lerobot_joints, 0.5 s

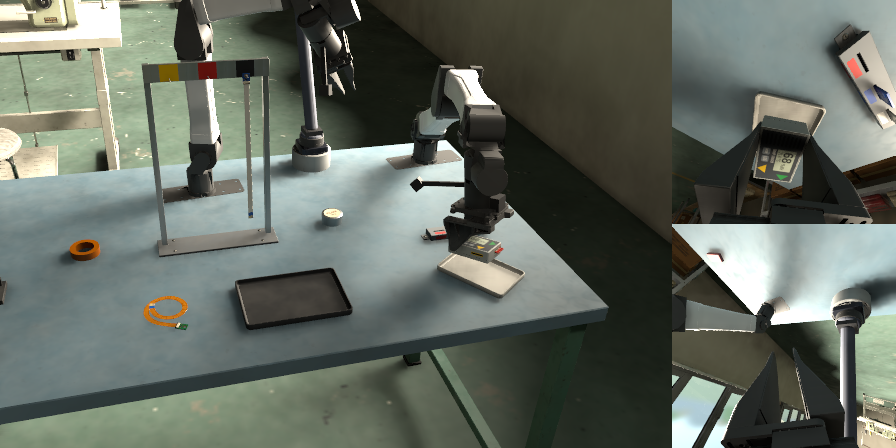R joints 65 -2 79 78 59 -91, 159 27 264, -31 55 -77, -38 -82 -43, 23. L joints 17 55 37 80 96 48, 522 141 59, 16 7 -98, -51 86 -3, 55. Camera 1526 -534 814, -79 32 -52, 35 94 4
{"right_j1.pos": 64.7, "right_j2.pos": -2.4, "right_j3.pos": 79.2, "right_j4.pos": 77.9, "right_j5.pos": 59.0, "right_j6.pos": -90.7, "right_grip.pos": 30, "left_j1.pos": 17.4, "left_j2.pos": 55.1, "left_j3.pos": 36.9, "left_j4.pos": 80.2, "left_j5.pos": 96.4, "left_j6.pos": 47.8, "left_grip.pos": 73}

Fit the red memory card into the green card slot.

{"right_j1.pos": 64.7, "right_j2.pos": -2.4, "right_j3.pos": 79.1, "right_j4.pos": 77.9, "right_j5.pos": 59.0, "right_j6.pos": -90.7, "right_grip.pos": 30, "left_j1.pos": 15.4, "left_j2.pos": 58.8, "left_j3.pos": 35.7, "left_j4.pos": 80.6, "left_j5.pos": 93.2, "left_j6.pos": 45.9, "left_grip.pos": 60}
